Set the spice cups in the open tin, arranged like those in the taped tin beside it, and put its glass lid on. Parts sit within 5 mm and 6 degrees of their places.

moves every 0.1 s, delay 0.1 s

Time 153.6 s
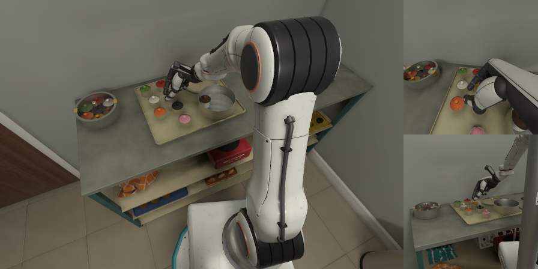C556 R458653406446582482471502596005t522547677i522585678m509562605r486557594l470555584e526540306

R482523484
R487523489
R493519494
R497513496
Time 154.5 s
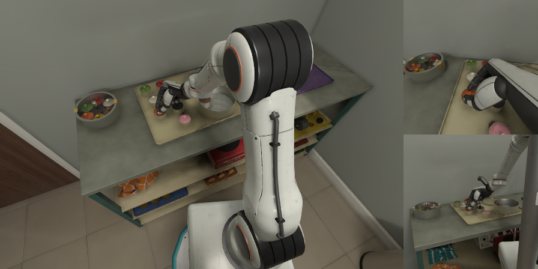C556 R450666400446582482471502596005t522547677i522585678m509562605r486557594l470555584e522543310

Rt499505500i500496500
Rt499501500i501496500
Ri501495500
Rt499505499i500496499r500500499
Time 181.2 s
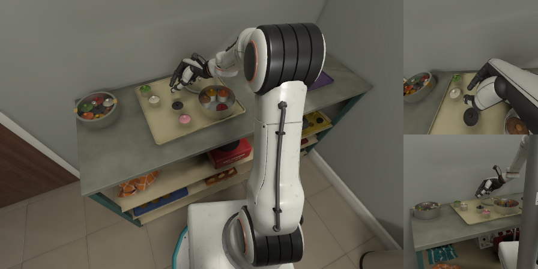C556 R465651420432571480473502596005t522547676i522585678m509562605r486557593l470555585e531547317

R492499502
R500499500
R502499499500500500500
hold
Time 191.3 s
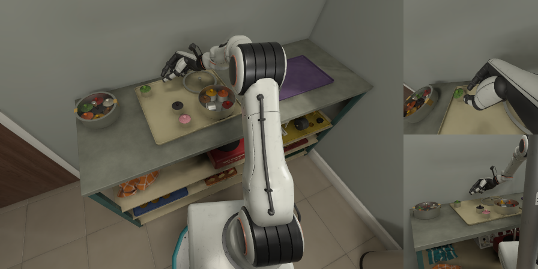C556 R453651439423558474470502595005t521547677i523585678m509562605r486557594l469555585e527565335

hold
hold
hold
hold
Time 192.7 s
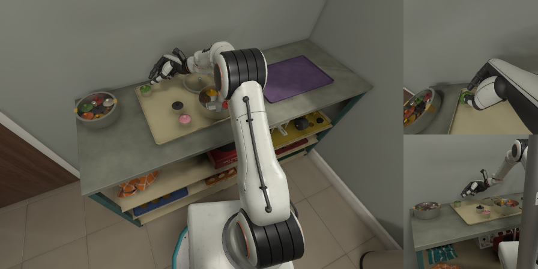C556 R435658439422557475471503596005t521547677i523585678m509562605r486557594l469555585e518571338

R483520499
R491518499
R496513499
R500506499
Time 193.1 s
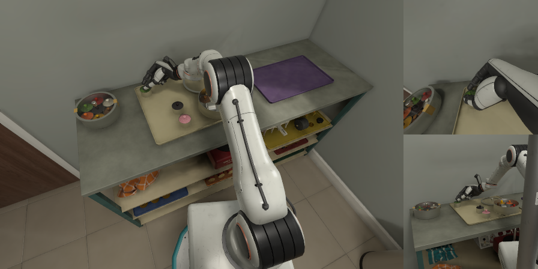C556 R428666439422557475471502596005t521547677i523585678m509562605r486557594l469555585e515576340

hold
R501500499
Rt499504499i500499500
Rt499506499i500497500
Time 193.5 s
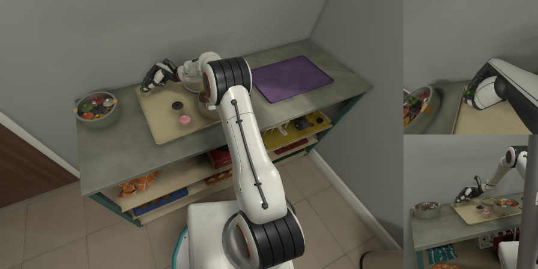C556 R428667439422557475471502596004t523548677i523585678m509562605r486557594l469555585e515576340

hold
Rt498500500i500496500
Ri500496500
Rt499503499i500498499
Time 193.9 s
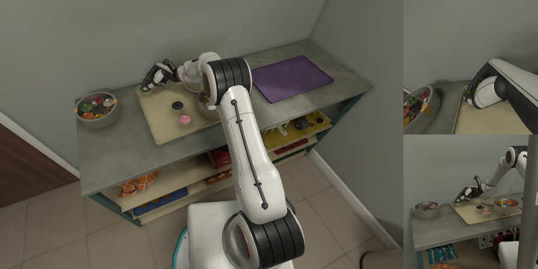C556 R428667439422557475471502596001t523550677i523582678m509562605r486557594l469555585e515576340

Rt500509498i501495498m500500497r500501497l501501497
Rt500514496i502491496m500499495r500500496l501501496
Ri501490497m500500495r500500496l502501496
Ri501489496m500500495r500500496l501501496
Ri501489497m500500496r500500496
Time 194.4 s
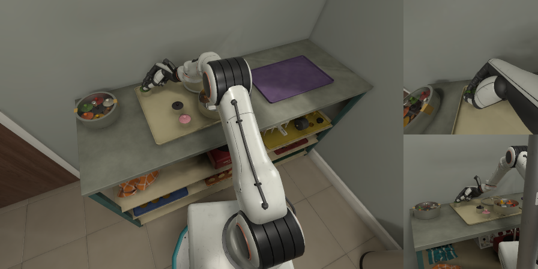C556 R428667439422557475471502596000t523553676i523582678m509562600r486557589l470556580e515576340

Rm500500496r500501496l500501497
Rm500500496r500501496l500501497
R501498499m500500496r500501496l500501497
R501489499m500500496r500501496l500501497
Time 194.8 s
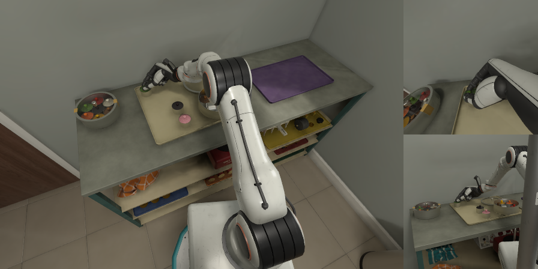C556 R428667439422557475471502596000t523552676i523581678m509562595r486558584l470558576e515576340

R502478499t500510497i502492497m500500496l500501497
R503465499t500508497i501492497m500501496r499501497l500501498
R508459497t501507498i501494498r499502498
R522462494501502500500t501508498i501492498m500501498
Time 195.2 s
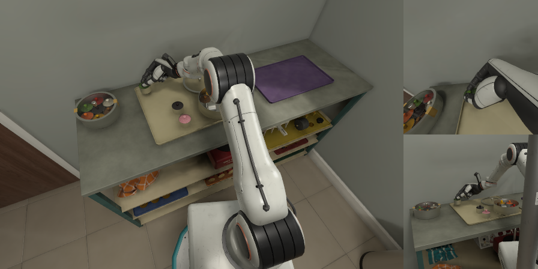C556 R428657439422557476472502596000t522553676i523582678m509563590r486559580l469559573e516569336

R538472491500504500500t501510497i501491497r500502499
R547485488500505500500t501511497i501489497
R550495487500506500500i502489496
R552500486499506500500
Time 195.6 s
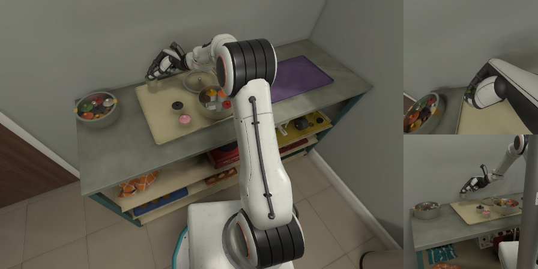C556 R445647435420558482479501598000t522553676i522582678m509564589r486561579l469559572e525556328

R552500487499506500500
R554500486500507500500t502511496
R552500486500508500500
R553500486499509500500
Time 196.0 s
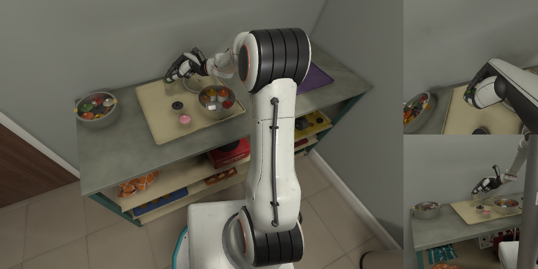C556 R467647430419557492491501600000t522553676i523582678m509564589r486561579l469559572e533548320

R553500486499508500500
R552500487500508500500
R552500487500508500500
R552500486499508500500
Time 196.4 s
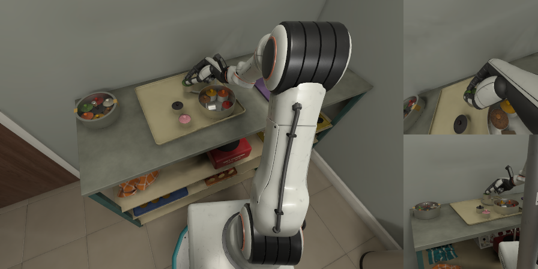C556 R490647425418557503505501600000t522553676i523582678m509564589r486561579l469559572e540543312

R551500487499508500500
R551501487500507499500
R551501487500507499500
R550501488500506500500
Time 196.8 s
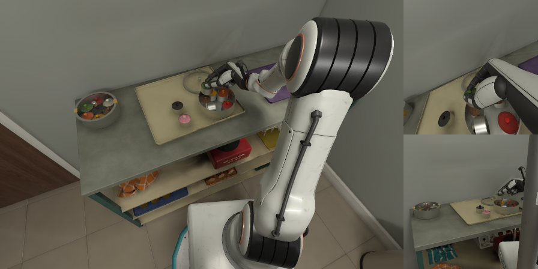C556 R510647421419557512516501599000t522553676i523582678m509564589r486561579l469559572e545540307

R548502488499505500500
R539503490499504500500
R530503492
R516502496
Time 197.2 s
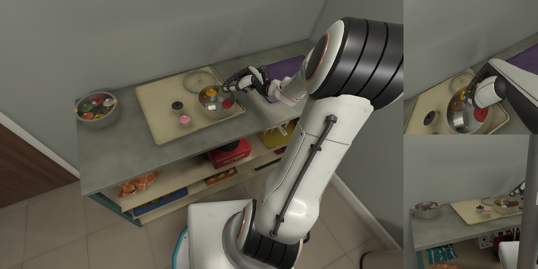C556 R531648416420557519525502597000t522553676i523582678m509564589r486561579l469559572e551540304

R505500499500500500500
hold
R499500499500500499500
hold
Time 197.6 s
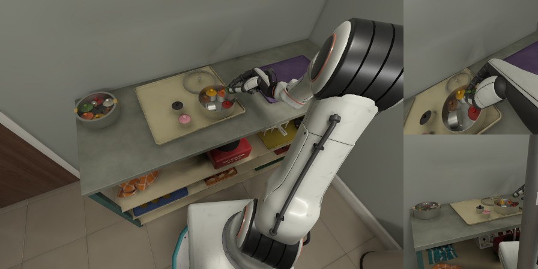C556 R534648416420557519525502597000t522553676i523582678m509564589r486561579l469559572e552540304

R500499499
hold
Rt503511497
hold
hold
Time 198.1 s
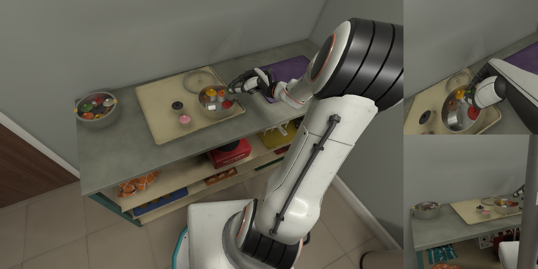C556 R534648416421558519525502597000t523553676i523582678m509564589r486561579l469559572e552540304

hold
R498504500
R498511500
R499516499
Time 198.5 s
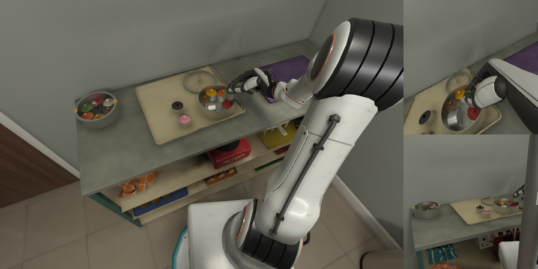C556 R533649416421558519525502597000t523553676i523582678m509564589r486561579l469559572e552540304

R500518499
R500519499
R499524498t496509497
R499523497t490507498
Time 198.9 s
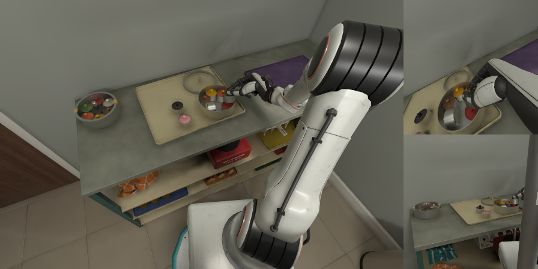C556 R533657417420557520525502597000t533557675i523584678m509564589r486561579l469559572e554544311

R499523496t486503499i502486496
R498522495t487502500i502486496
R497519495
R497513495
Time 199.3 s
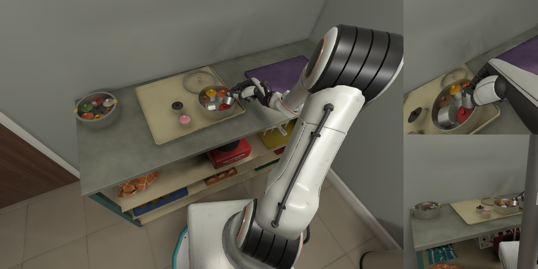C556 R534663417420557520525502597000t537566672i522584678m509564589r486561579l469559572e556547314

hold
Rt493500500
hold
R500499499
Ri502491497
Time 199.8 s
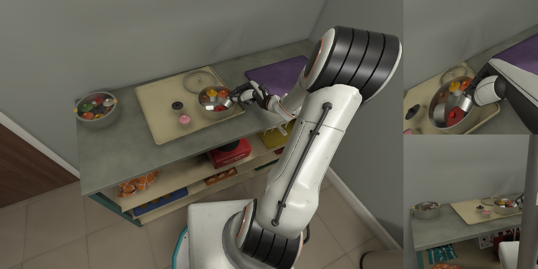C556 R533666416421558519525502597000t530565673i523579677m509564589r486561579l469559572e556547315

hold
Ri501491497
R500499499
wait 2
Ri501492497
hold
Rt493497500i501494498m500500502r500500501l500499501
Rt493490501i500501500m500497505r500500505l501498505
Rt493483503i499507502m499499512r500497511l501497509
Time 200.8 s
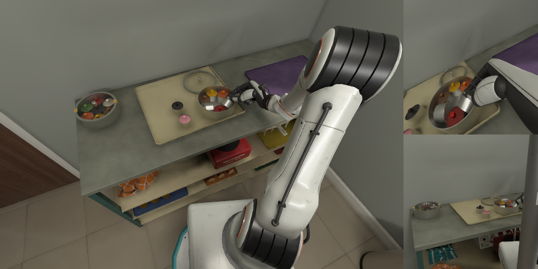C556 R533666416421558519525502597000t529563673i523579677m509563590r486561580l469559573e556547315

Rt493482504i499509502m499499513r500497511l501497510
Rt493482504i498509501
Rt493482504m500499504r500499504
R498496497t492482504i498505500m500500502l501500501
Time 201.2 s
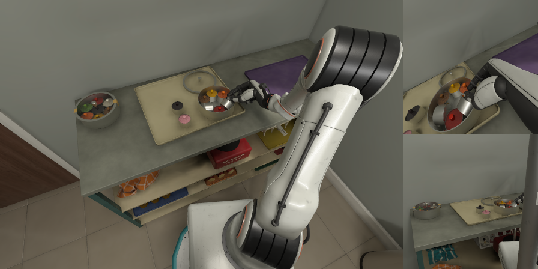C556 R534665417421557520525502597000t525556673i522585678m508562604r486558592l469555584e556547315

R497487496t492481505
R492476496500499499500t494484504i499504501
R486466498500497498500i500501501
R475469499500494495500t499494501i500499500m499500500
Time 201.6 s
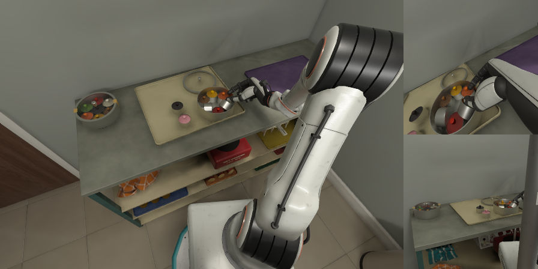C556 R532658416421558519524502597014t518541678i522589679m509562605r486557594l470555584e552542308

R463478502500491492500t502503500i501499500
R456488503500489491500t504509499
R455494503500488490500t503509498
R456496502500488490500t502506499
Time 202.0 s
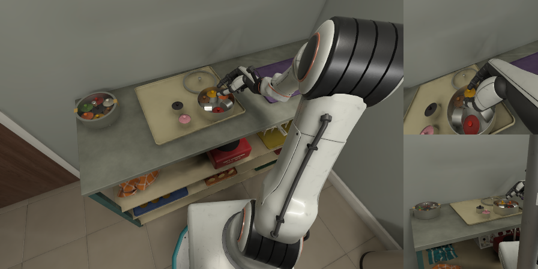C556 R518650416425566509513500599013t519541678i523588679m508562605r486557594l470555584e546539305

R455497502500488490500t501503499
R456497502500488490500
R456497501500489491500m499500500
R459497501500492492500
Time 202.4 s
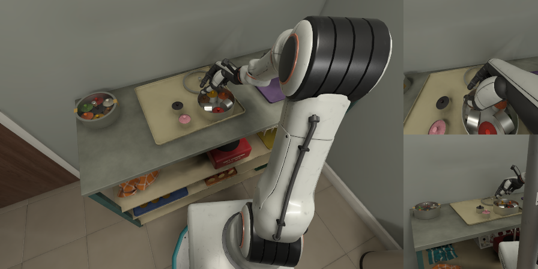C556 R497650417437578494492501600006t521548677i523588679m508562605r486557594l470555584e538539306

R467498500500494495500
R480498500500497498500m499500500
R492498499i501500500
R499498499501500500500m499500500
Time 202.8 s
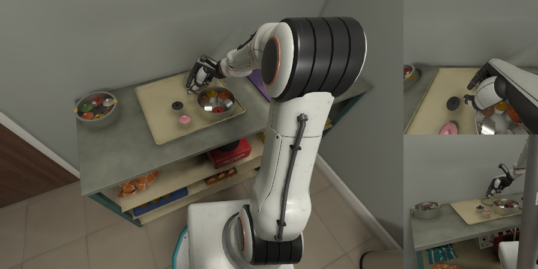C556 R485650417444582489485502599006t521548676i523588679m507562605r486557594l470555584e534540306

Rm499500500
Ri501501500m499500500
R508499497500499501500m499500500
R520499492500498500500i500501500m499500500
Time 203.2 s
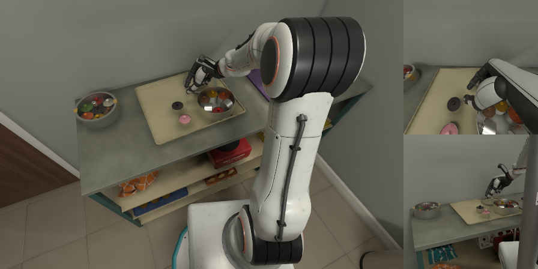C556 R485650417444582490484502599006t521548676i525587679m506562606r486557594l470555584e534540306

R529499490500493500500
R532499490500487500500i500501500m499499500
R532500490499483500500
R530500490499481500500m498500499
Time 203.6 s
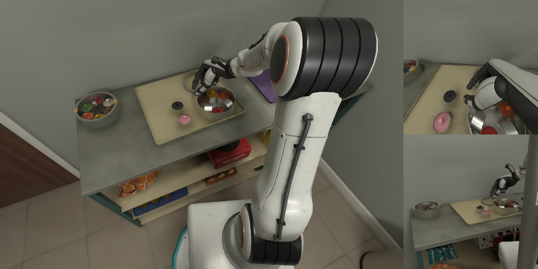C556 R495650414445582484474501597006t521548676i525587679m505562606r486557594l470555584e538540307

R527501491499481500500i500501500m498500499
R527501491499481500500
R528504490499481500500i501502500m498499500
R529509490499481500500
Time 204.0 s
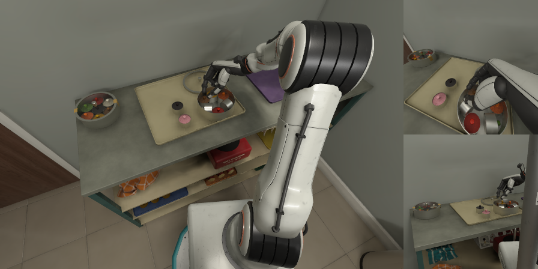C556 R507650409452582470449501586005t521548676i526586678m504562606r486557594l470555584e544545314

R525514491499485500500i501503501m498499499
R520517493499490500500i501503501m498500499
R512513495m498500499
Ri501502500m497500499
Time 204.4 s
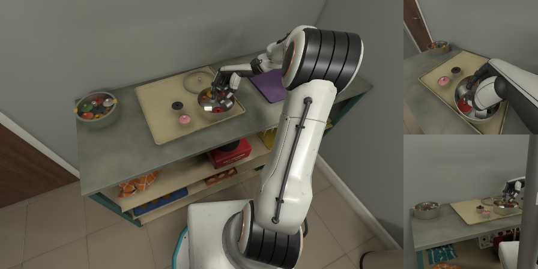C556 R519656405460582459431502572005t521548676i529586679m502562606r486557594l470555584e550553323

R500500498500499500500
hold
Ri500504500m499499499
Rt500504500i500499500
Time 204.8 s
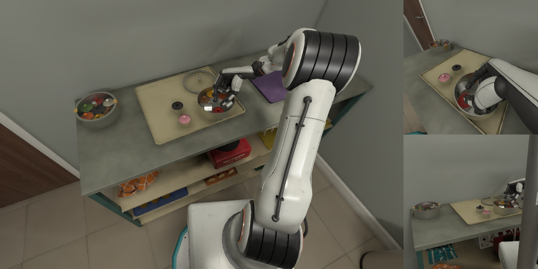C556 R520657404460582459430502571005t521548676i530586678m501562606r486558594l470555584e551553323

Ri500500501
Rt500504500
Rt500504500i500498500
Rt500504500i500496500r499500500
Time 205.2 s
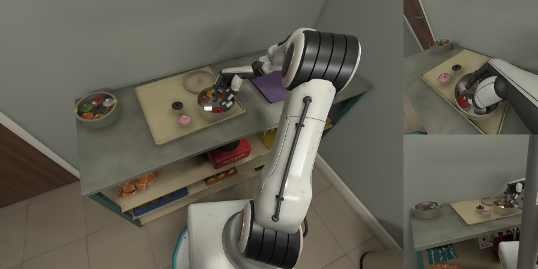C556 R520657404460582459430502571001t521552676i531586679m501562606r486557594l470555584e551553323

Rt500504500
Rt500504500i500496500
Rt500504500i500495499
Rt500503500
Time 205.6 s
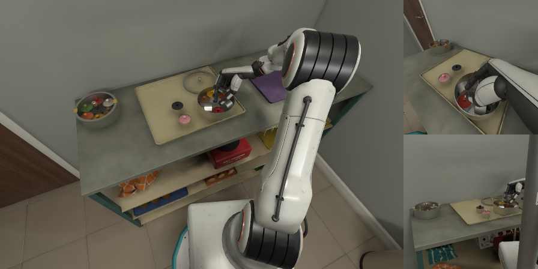C556 R520657404460582459430502571000t521558677i531581679m501561605r485557594l470555584e551553323

Rt500502500i500496500
Ri500498500
Rt500498500i501498500
Rt500490500i500506500
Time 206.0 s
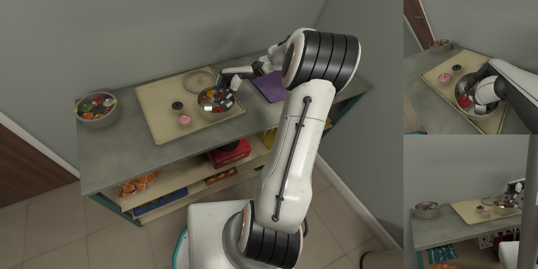C556 R520657404460582459430502571000t522559677i532577679m501561606r485557594l470555584e551553323

Rt500488500i499510500r499500500
hold
Rt500496500
hold
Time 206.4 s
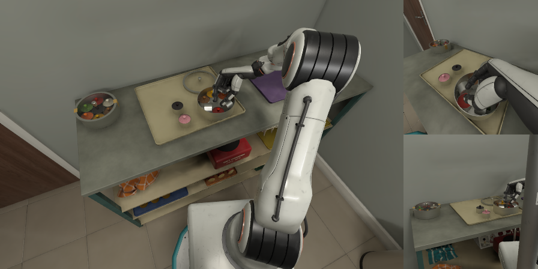C556 R520657404460582459430502571005t522547677i531586678m501562606r484557594l469555585e551553323

Rr499500500
hold
Rr501500500
Rr501500500
Ri500501500
Rt500499500i500502500r499500500
Rt500493500i499507500
Rt500488500i499513500
Rt500484500i501516500
Rt500485500i501515500
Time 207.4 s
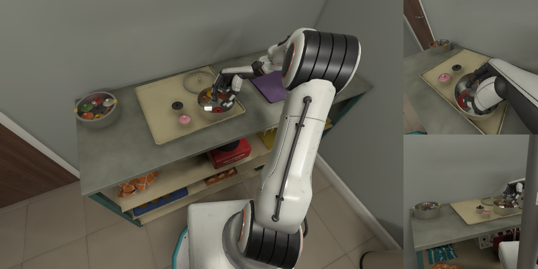C556 R520657404460582459430502571019t522538677i531596678m501561605r484557594l469555585e551553323

Ri500509500
hold
Ri498501500
Ri497500500
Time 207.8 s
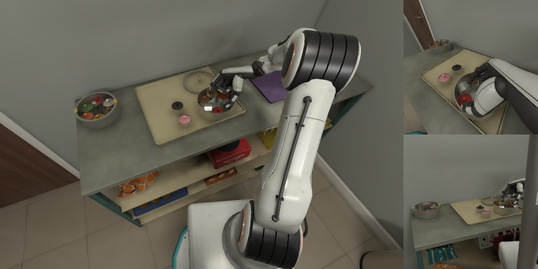C556 R520657404460582459430502571038t522526677i531608678m501561605r484557594l469555585e551553323

Ri497500500
Ri497500500
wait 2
R500490499
R500481499
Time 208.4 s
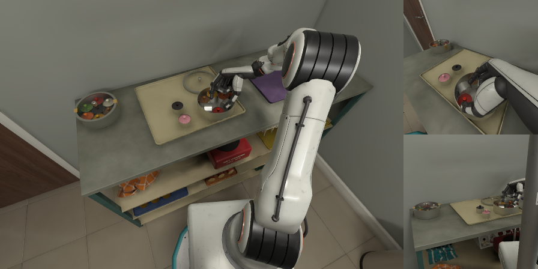C556 R520656404460582458430502571038t522526677i529609678m501561605r484557594l469555585e550552323

R500478500i498499500r501500500
R500482500
R500489499
Rr499500500
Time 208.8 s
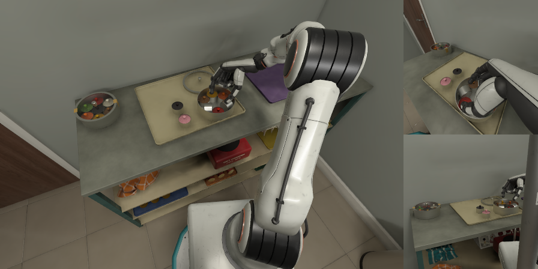C556 R520649404460582459430502571039t522525677i528609679m501561605r485557594l469555584e550550321

hold
hold
hold
Rt500497500i498501500
Rt500492500i498506500
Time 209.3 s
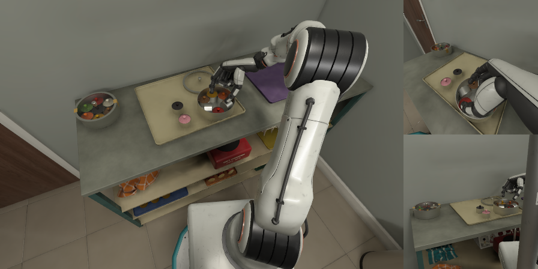C556 R520648404460582459430502571039t522525677i528609679m501561605r484557594l469555584e550550320

Rt500487500i498511500
Rt500484500i498515500
Rt500483500i497516500
Rt500483500i498517500
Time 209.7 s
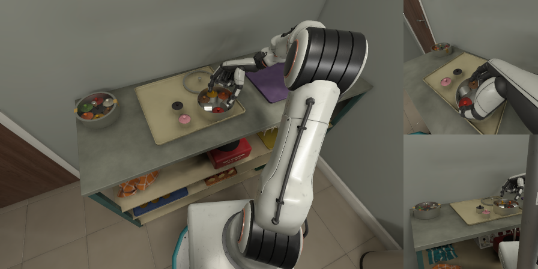C556 R520648404460582459430502571067t521507677i525628679m501561605r484557594l469555584e550550320

Rt500483500i498512500
Rt500483499i498511499
Rt500490498i498510497
Ri498506498
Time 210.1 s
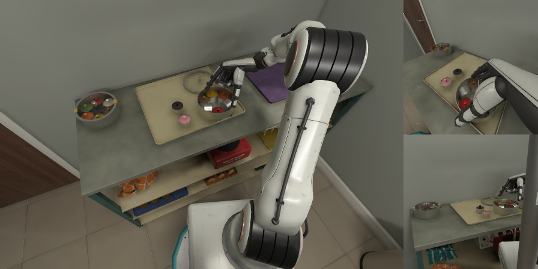C556 R520648404460582459430502571097t521485675i523646677m501561605r484557594l469555584e550550320

hold
hold
hold
Rm498500500
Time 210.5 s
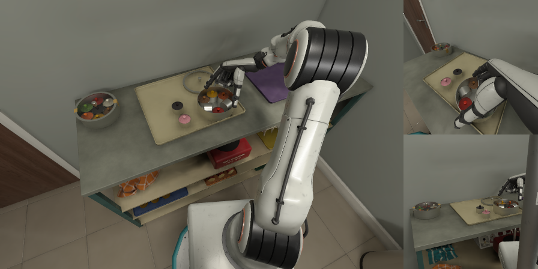C556 R520648404460582459430502571099t521485675i523649676m501561605r484557594l469555584e550550320

Rt501499500i501500500m498500507
Ri503500500m502506532
Rt500499500i506500501m501539561
Rt499500500m502572562
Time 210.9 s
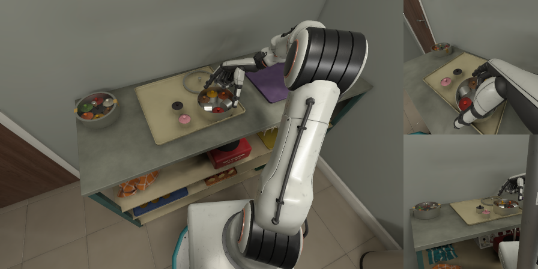C556 R520648404460582459430502571104t522484675i530654675m506565641r484557594l469555585e550550320

Ri503495502m497573537
Ri504498501m496549509
Rm500524500
Rm502512499
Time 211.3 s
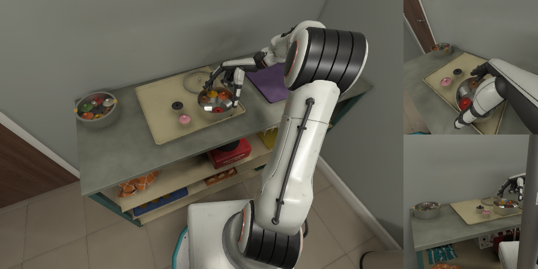C556 R520648404460582459430502571136t521484675i533650677m503645678r484557594l469555585e550550320

hold
Ri500499500m502501500
Ri498499500m501486500
Ri493500500m500452489
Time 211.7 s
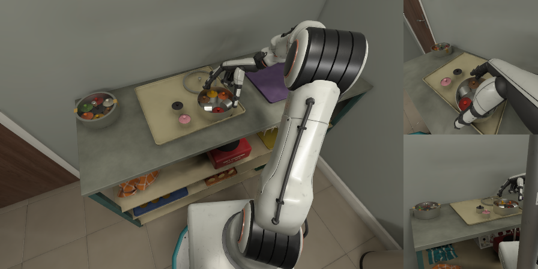C556 R520648404460582459430502571136t521484675i533648677m506646678r484557594l469555585e550550320

Ri490500499m500424458
Ri491500499m502436436
Ri497501500m497467450
Ri493506498m499488471
